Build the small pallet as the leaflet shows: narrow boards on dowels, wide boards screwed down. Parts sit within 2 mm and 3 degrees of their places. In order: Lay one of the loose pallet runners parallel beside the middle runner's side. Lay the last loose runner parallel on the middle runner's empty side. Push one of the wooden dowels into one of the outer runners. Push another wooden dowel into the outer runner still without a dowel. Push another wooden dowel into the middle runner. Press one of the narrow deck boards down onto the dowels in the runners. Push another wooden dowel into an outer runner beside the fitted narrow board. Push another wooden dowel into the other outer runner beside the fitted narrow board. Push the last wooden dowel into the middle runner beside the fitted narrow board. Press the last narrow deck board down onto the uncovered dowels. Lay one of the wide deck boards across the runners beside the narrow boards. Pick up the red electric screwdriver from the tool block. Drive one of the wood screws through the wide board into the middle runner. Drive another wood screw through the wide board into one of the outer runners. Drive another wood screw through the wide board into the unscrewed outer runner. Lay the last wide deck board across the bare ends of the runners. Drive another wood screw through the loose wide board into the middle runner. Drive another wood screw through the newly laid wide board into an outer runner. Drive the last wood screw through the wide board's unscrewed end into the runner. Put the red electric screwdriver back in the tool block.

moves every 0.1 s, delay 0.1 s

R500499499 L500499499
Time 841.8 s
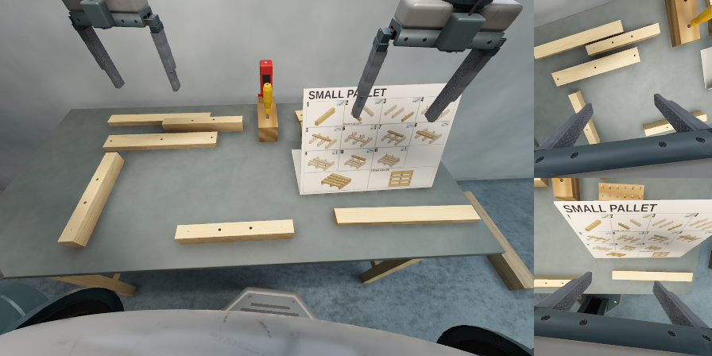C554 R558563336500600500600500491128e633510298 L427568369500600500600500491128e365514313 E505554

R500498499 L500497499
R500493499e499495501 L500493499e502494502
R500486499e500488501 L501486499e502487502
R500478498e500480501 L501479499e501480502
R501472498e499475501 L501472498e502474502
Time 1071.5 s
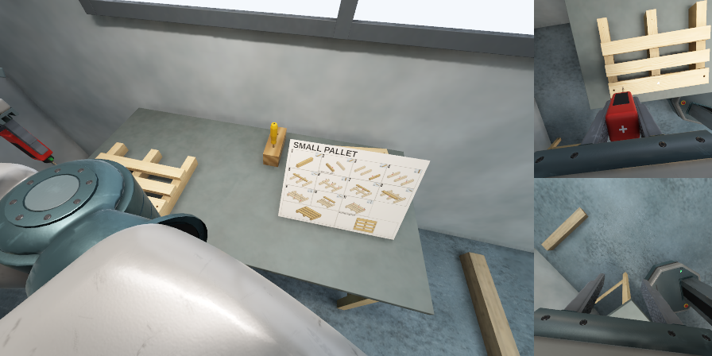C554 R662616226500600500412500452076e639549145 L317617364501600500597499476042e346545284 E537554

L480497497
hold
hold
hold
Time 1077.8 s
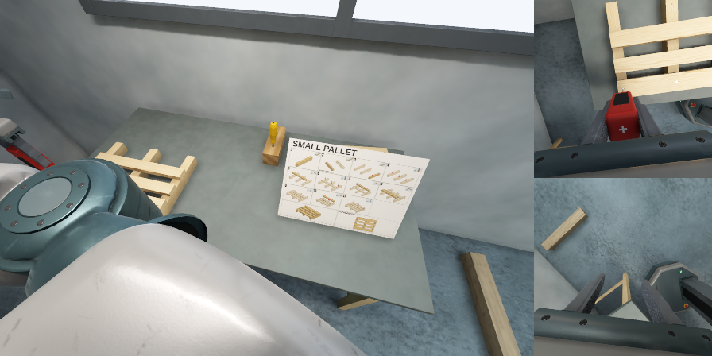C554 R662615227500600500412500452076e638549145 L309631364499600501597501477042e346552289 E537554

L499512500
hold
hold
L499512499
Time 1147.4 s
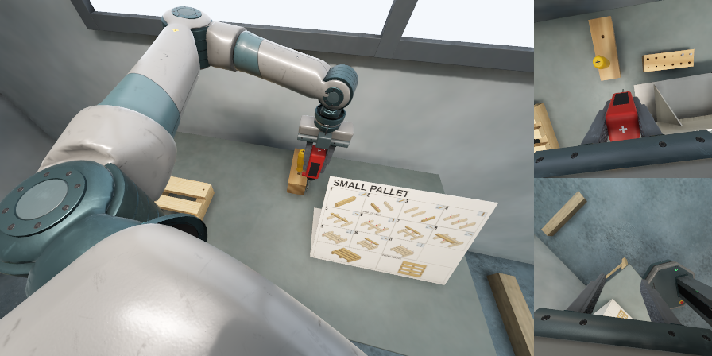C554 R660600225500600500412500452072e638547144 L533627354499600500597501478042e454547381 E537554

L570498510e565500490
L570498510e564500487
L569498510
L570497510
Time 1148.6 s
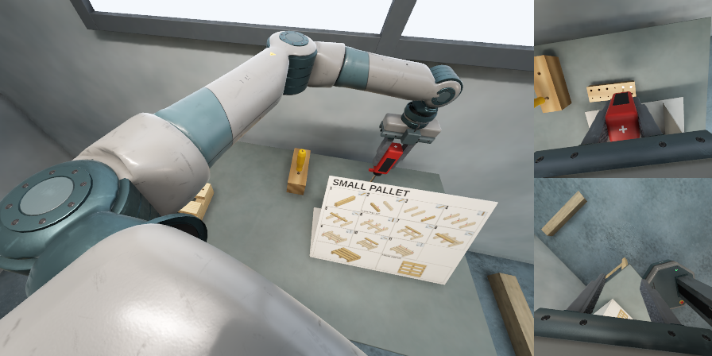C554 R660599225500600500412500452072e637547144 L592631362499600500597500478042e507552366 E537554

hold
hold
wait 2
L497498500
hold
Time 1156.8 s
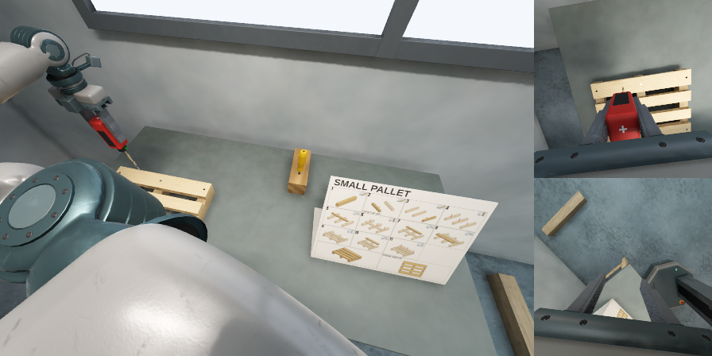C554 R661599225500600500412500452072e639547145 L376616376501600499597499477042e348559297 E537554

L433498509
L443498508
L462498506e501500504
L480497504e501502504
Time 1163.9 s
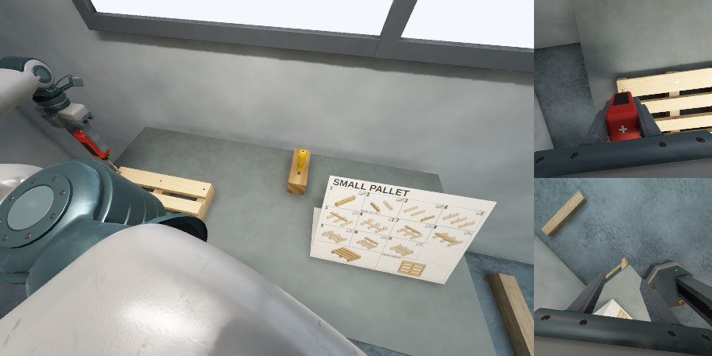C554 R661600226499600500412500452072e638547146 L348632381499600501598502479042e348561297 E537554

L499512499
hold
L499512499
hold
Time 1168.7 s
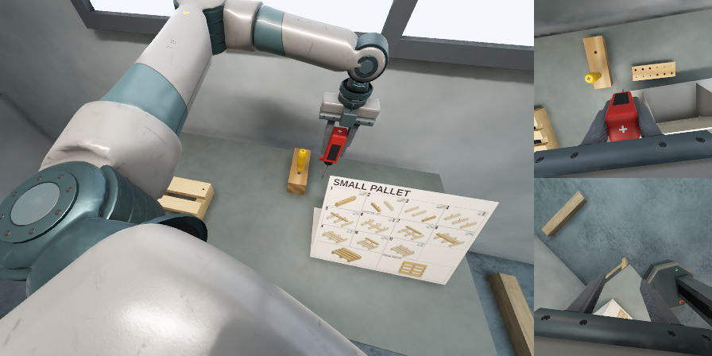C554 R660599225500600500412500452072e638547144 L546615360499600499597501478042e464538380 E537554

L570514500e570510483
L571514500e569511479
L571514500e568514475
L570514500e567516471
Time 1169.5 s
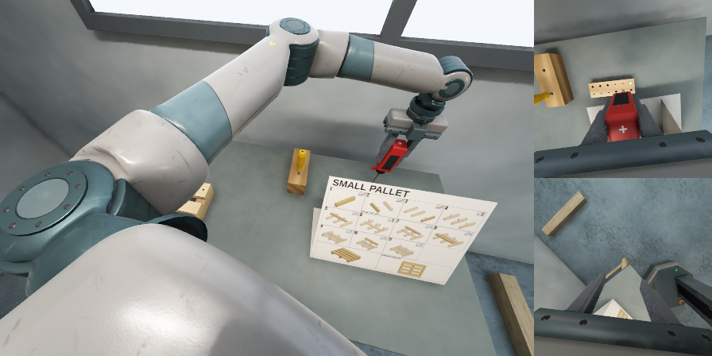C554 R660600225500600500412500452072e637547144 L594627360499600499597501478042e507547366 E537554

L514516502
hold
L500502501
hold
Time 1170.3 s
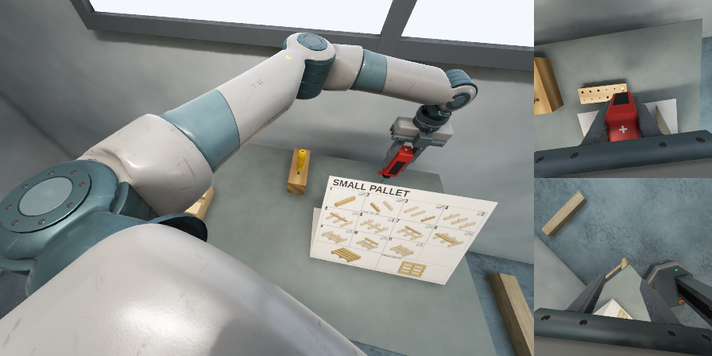C554 R660599225500600500412500452072e637547144 L600632360500600500597500478042e515551360 E537554

L496497500
hold
hold
hold
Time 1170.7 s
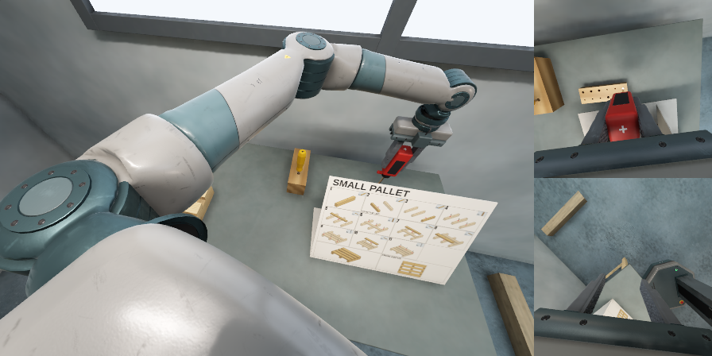C554 R660599225500600500412500452072e637547144 L599632360500600500597500478042e515551361 E537554

L498505499
L498511499
L498513499
L499511499
L499508500
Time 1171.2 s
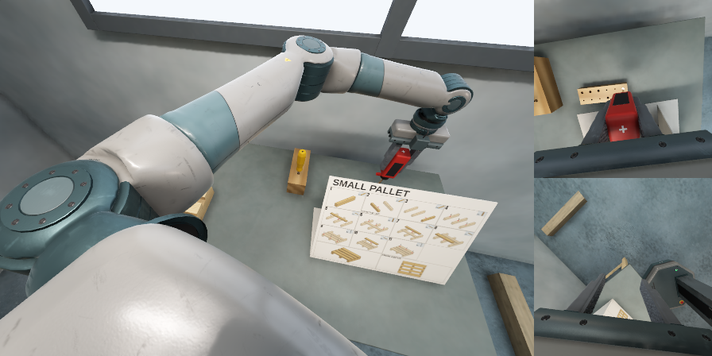C554 R660599225500600500412500452072e637547144 L599635360500600500597500478042e515553361 E537554

L498507500
L498506500
hold
hold
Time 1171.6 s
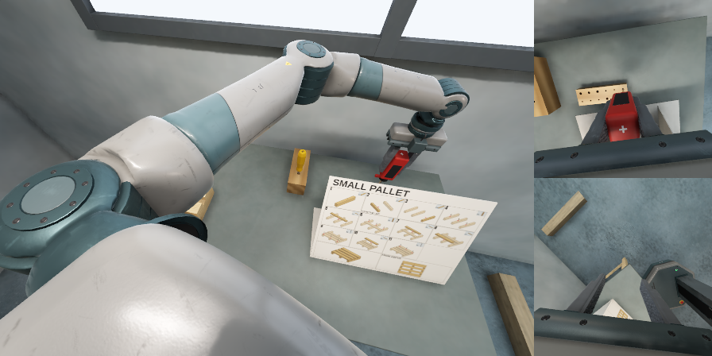C554 R660599225500600500412500452072e637547144 L599637360500600500597500478042e515555361 E537554

hold
hold
hold
hold
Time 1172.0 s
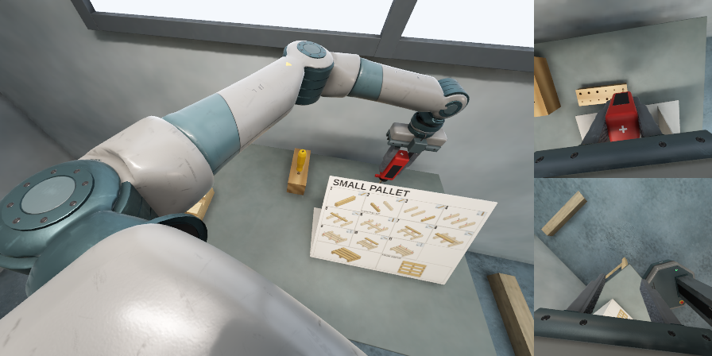C554 R660599225500600500412500452072e638547144 L600637361500600500598500478042e515555361 E537554

hold
L498505500
L498504500
L498499500
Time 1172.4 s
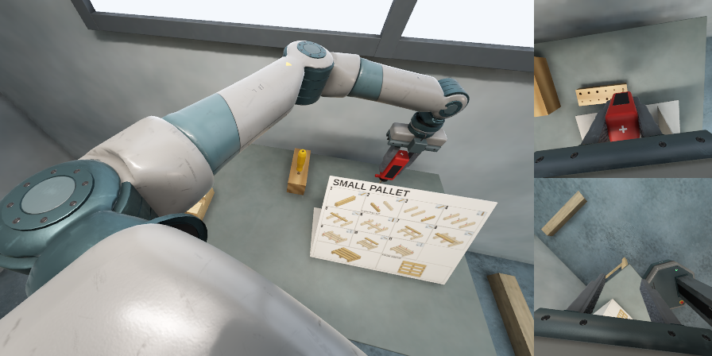C554 R660599225500600500412500452072e638547145 L600637361500600500598500478042e515555361 E537554

L498494500
L498488500
L498482500
L498478499
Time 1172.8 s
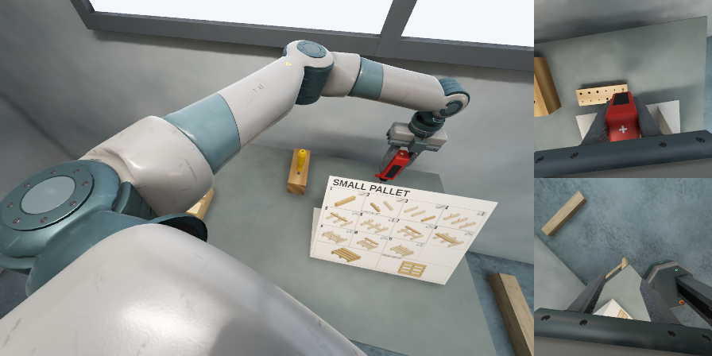C554 R660599225500600500412500452072e637547144 L599637360500600500597500478042e515554360 E537554

L498477499
Re501499502 L498472499e502483499
L499464500
L499457499
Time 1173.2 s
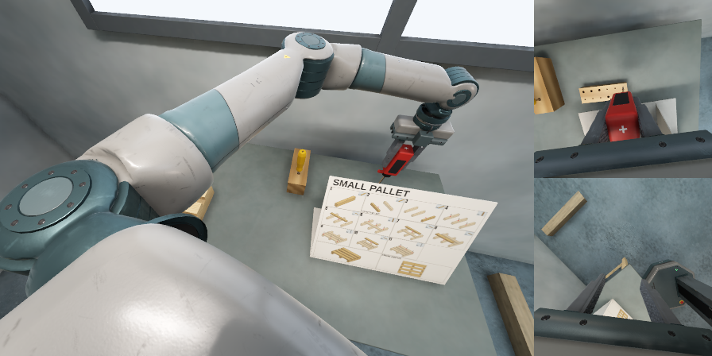C554 R660599225500600500412500452072e637547144 L599630360500600500597500478042e514551361 E537554

L498456499
L498467499
L498480499
L498492500
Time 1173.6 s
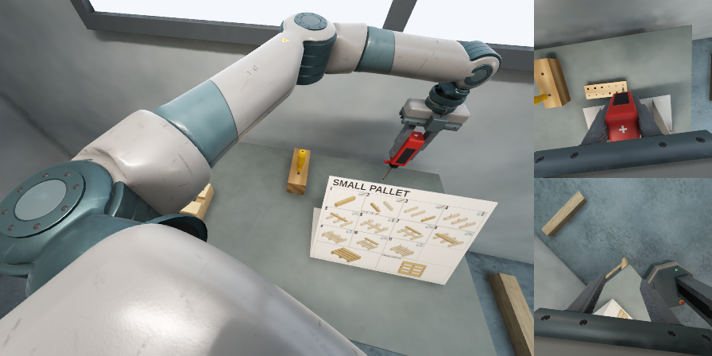C554 R660599225500600500412500452072e637547144 L599619360500600500597500478042e514543361 E537554

hold
hold
hold
L478498499
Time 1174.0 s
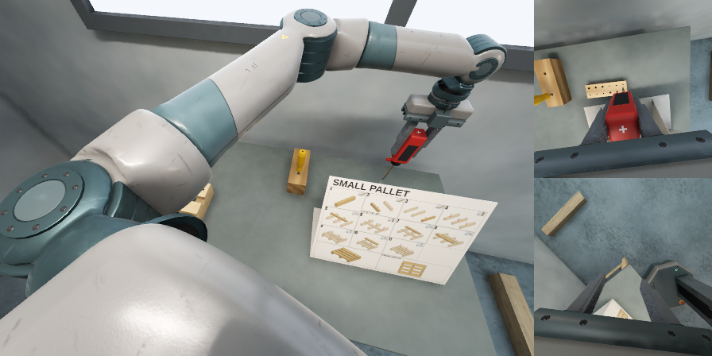C554 R660599225500600500412500452072e637547144 L599616360500600500597500478042e514542361 E537554

L458498499e463496523
L439498500e447492531
L429497500
L425498500
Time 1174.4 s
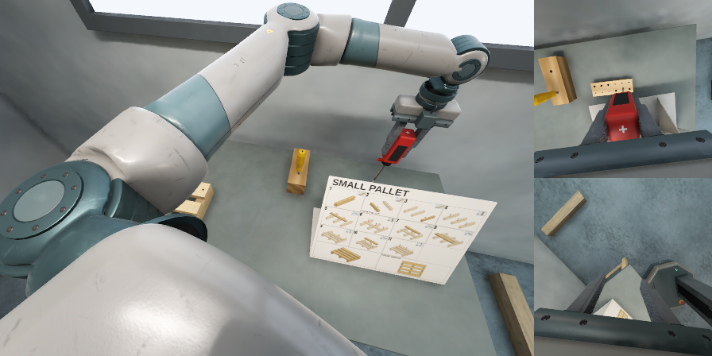C554 R659600225499600500412500452072e637547144 L592616360500600501597500478042e504541367 E537554

L423498499
L423499498
L423498498e433497518
L423498499e433496514
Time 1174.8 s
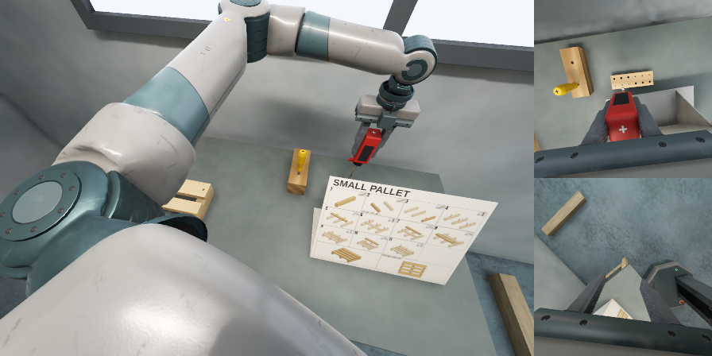C554 R660599225500600500412500452072e638547144 L566616360501600501597500478042e483540376 E537554

L423498499e430498511
L423498499e431499507
L423499499e428501504
L423499499e427502500
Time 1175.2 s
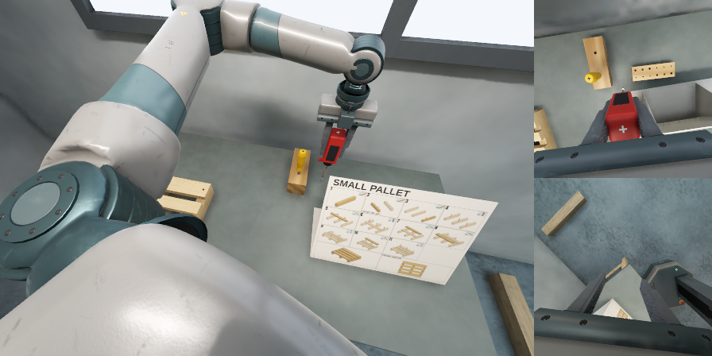C554 R660599225499600500412500452072e638547144 L542616360501600501597500478042e460538380 E537554

L423498499e428501495
L423499499
L424498499
L424498499
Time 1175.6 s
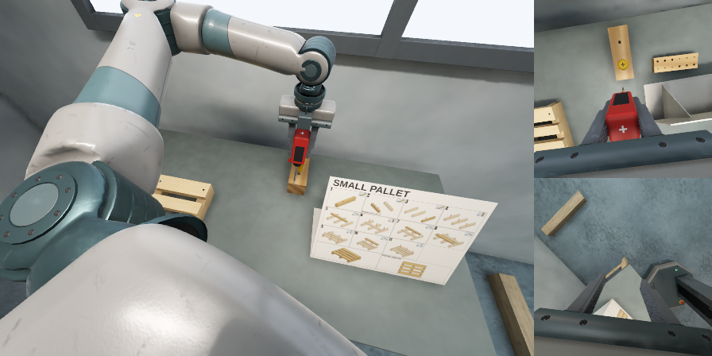C554 R660600225499600500412500452072e638548144 L521616360500600500597500478042e436539379 E537554

L423499499
L423499499
L423499499
L424499499
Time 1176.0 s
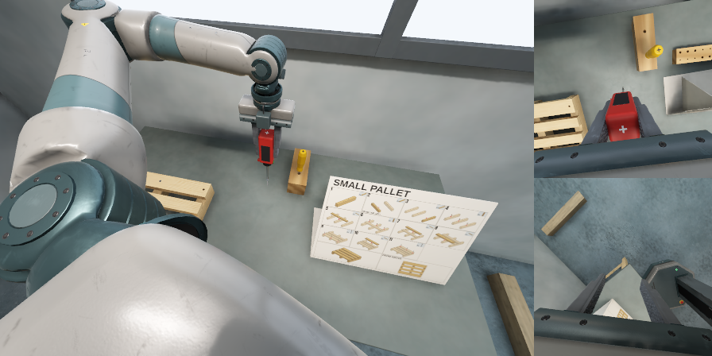C554 R660599225500600500412500452072e638547144 L494616360501600500597500478042e410542372 E537554

L424499499
L425498499
L424498499
L425498499
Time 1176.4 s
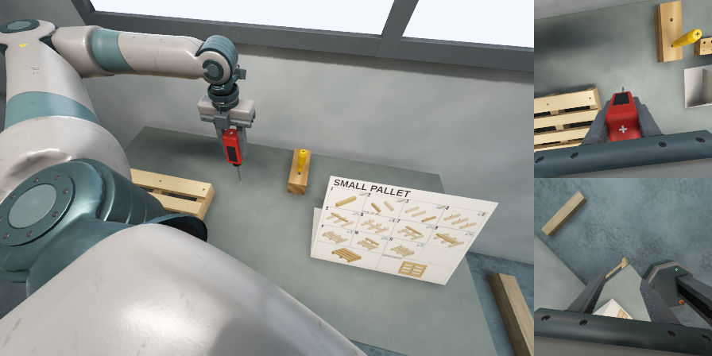C554 R660599225500600500412500452072e638547144 L473616360500600500597500478042e385546358 E537554

L425499499
L431499498e452518436
L440499498
L460499499
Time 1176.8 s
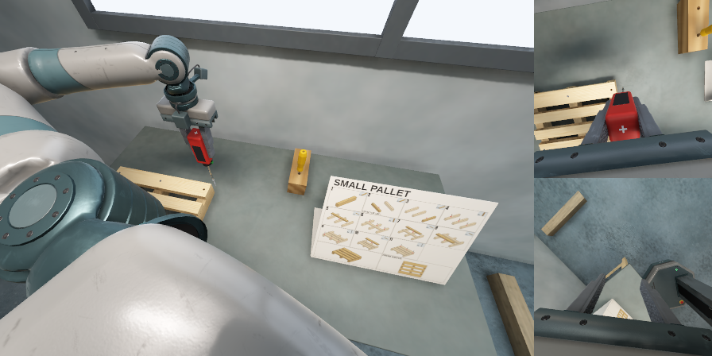C554 R661599225500600500412500452072e639547144 L447616360500600500597500478042e365552336 E537554

L479499499
hold
hold
hold
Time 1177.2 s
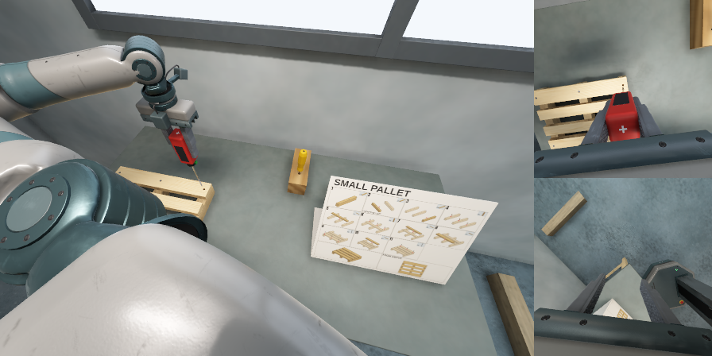C554 R661599225500600500412500452072e639547145 L437616360500600500597500478042e359555327 E537554

hold
hold
hold
hold
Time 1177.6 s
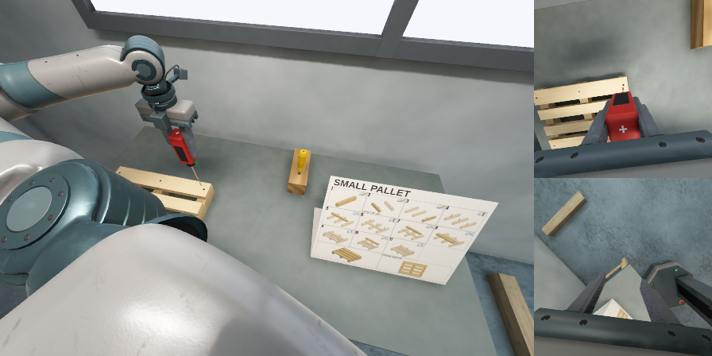C554 R661599225500600500412500452072e639547144 L437616360500600500597500478042e359555327 E537554

hold
L501508500
L502517501
L502523501
L501522501
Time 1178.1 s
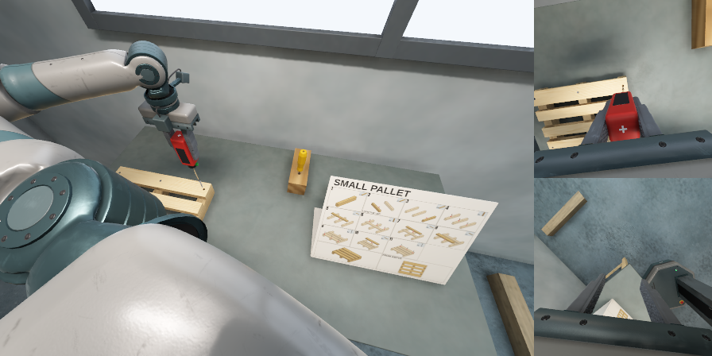C554 R661599225500600500412500452072e639547145 L437619360500600500597500478042e359554327 E537554

L500519499
L499516499
L499513498
L499511499
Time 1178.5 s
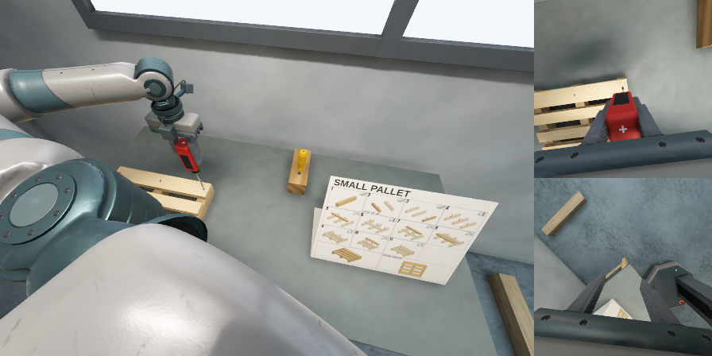C554 R661599225500600500412500452072e639547144 L438625360500600500597500478042e360554328 E537554

L500510499
L500509499
hold
L499508499
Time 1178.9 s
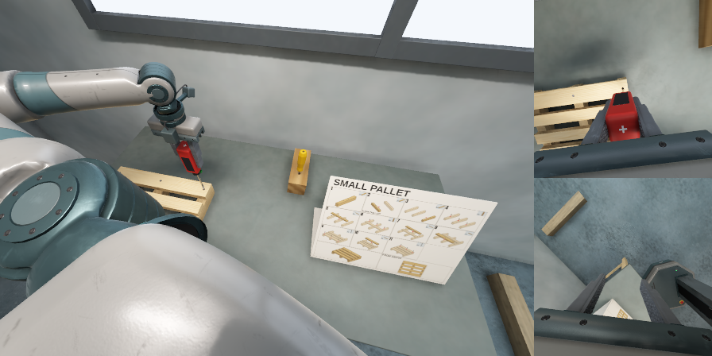C554 R661599225500600500412500452072e639547145 L438628361499600500597501478042e360554329 E537554

hold
hold
hold
hold
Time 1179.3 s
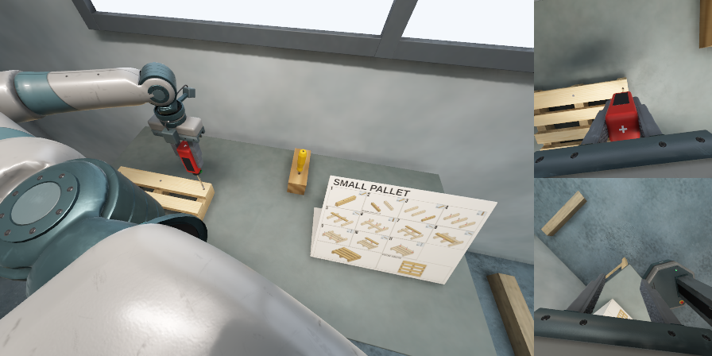C554 R661599226500600500412500452072e639547145 L438628361499600500598501478042e360554329 E537554

L499509499
L499510500
L499511500
hold
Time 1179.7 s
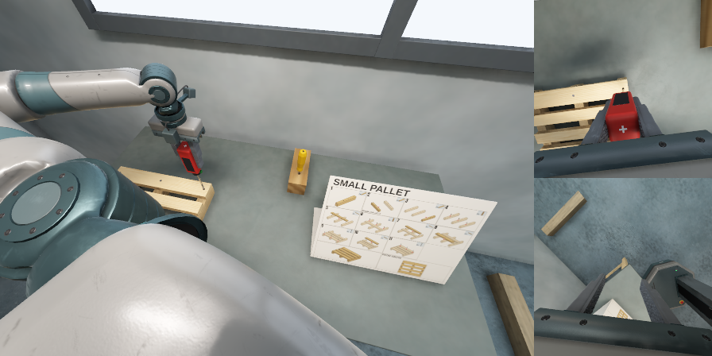C554 R661599226500600500412500452072e639547145 L438629361499600500598501478042e360554330 E537554

hold
L499511500
hold
hold
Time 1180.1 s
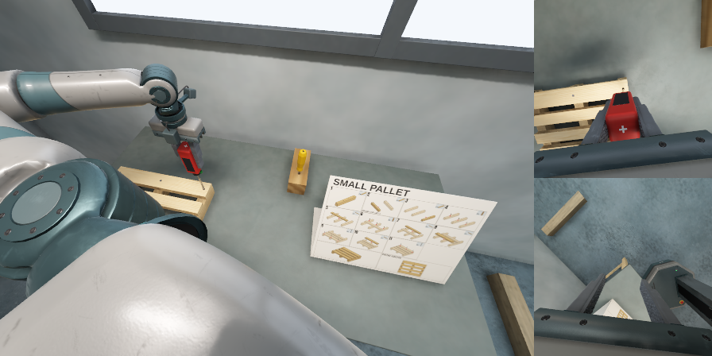C554 R661599226500600500412500452072e639547146 L438629361498600500598502478042e360553330 E537554

L499511500
hold
hold
L499511500
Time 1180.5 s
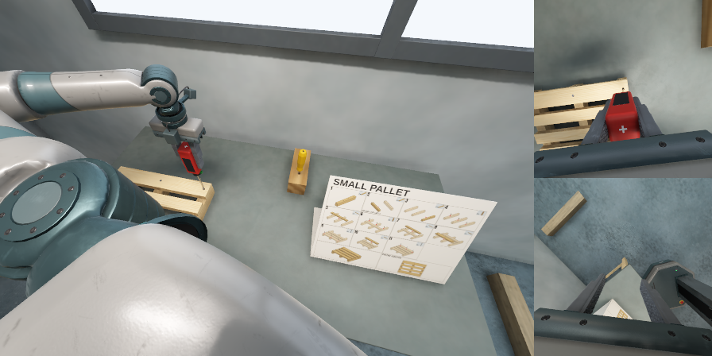C554 R661599226500600500412500452072e639547146 L438629361498600500598502478042e360553330 E537554

hold
L499511499
hold
L498511500
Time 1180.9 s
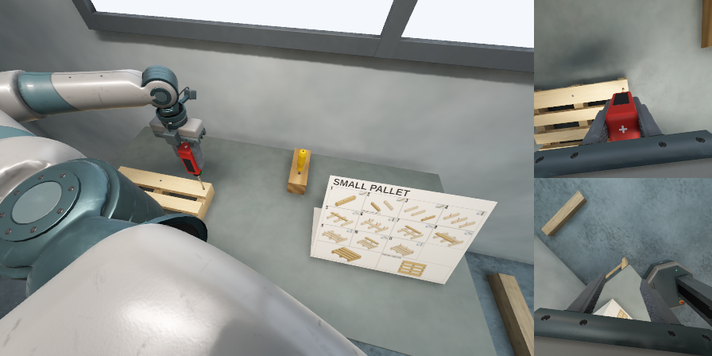C554 R661599226500600500412500452072e639547146 L438630361498600500598502478042e360553330 E537554

L498511500
hold
L499511500e498504497
hold
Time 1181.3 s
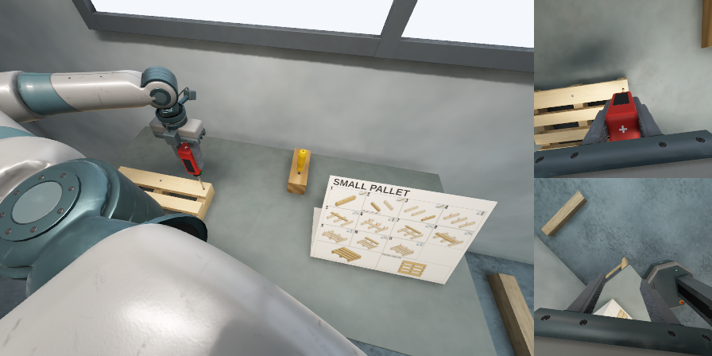C554 R661599226500600500412500452072e639547146 L437630361499600500598501478042e360553330 E537554

L499511500
hold
L499511500
hold
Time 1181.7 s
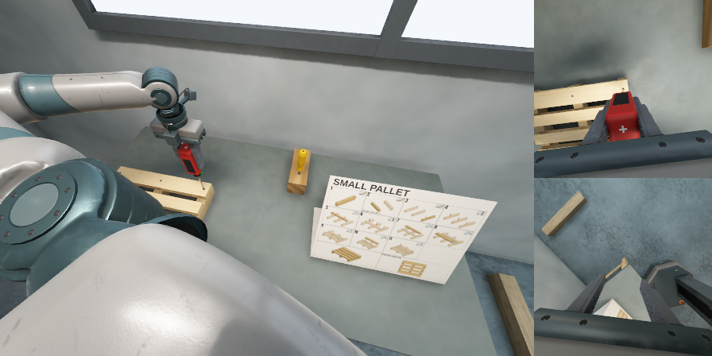C554 R661599226500600500412500452072e639547146 L437630361499600500598501479042e360554330 E537554

L499511499
L499511499
L499511499
L499511500
